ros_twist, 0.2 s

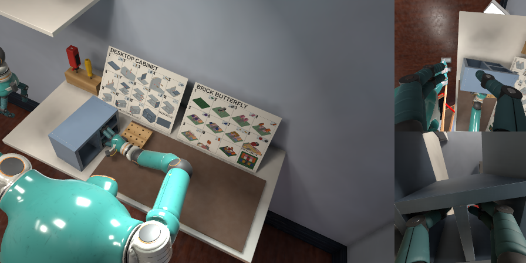R 453 254 81, 13 99 0, 12 -1 99, 30, tips 0 -24 145, 12 23 146, -12 23 146. L 271 432 349, 0 1 -100, 100 0 0, 58, tips 0 38 145, 12 -37 147, -12 -37 147. Base. Camera -191 -340 1284, 58 13 -80, 39 -91 13

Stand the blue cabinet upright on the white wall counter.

right_twist: {linear: {x: -0.020, y: -0.163, z: -0.002}, angular: {x: 0.00, y: 0.00, z: 0.00}}
right_gripper: {position: 0.040}
right_thumb: {thumb_x: 0.000, thumb_y: -0.042, thumb_z: 0.000}
right_index: {index_x: 0.000, index_y: 0.044, index_z: 0.000}
right_middle: {middle_x: 0.000, middle_y: 0.041, middle_z: 0.000}
left_twist: {linear: {x: 0.000, y: 0.000, z: 0.000}, angular: {x: 0.00, y: 0.00, z: 0.00}}
left_gripper: {position: 0.057}
left_thumb: {thumb_x: 0.000, thumb_y: 0.000, thumb_z: 0.000}
left_index: {index_x: 0.000, index_y: 0.000, index_z: 0.000}
left_middle: {middle_x: 0.000, middle_y: 0.000, middle_z: 0.000}
cmd_vel: {linear: {x: 0.000, y: 0.000}, angular: {z: 0.00}}
